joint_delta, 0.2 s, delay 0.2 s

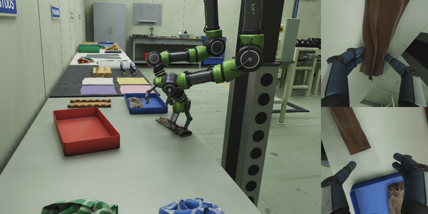R joints 2 -17 101 17 -110 -4, 331 -155 907, 25 32 -91, 97 -9 24, 85, tips 0 -52 145, 12 51 147, -12 50 147. L joints -29 -12 85 30 -99 49, 260 59 839, 1 0 -100, -93 -37 -1, 44, tips 0 30 145, 12 -30 146, -12 -31 147. Torso joints 830. Base. Camera 637 1257 1316, -22 -93 -29, -98 21 4

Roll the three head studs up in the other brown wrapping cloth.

Rt500500500i500500500m500500500 L473465528557580621485t500498500i500503500m500502499 B500500500
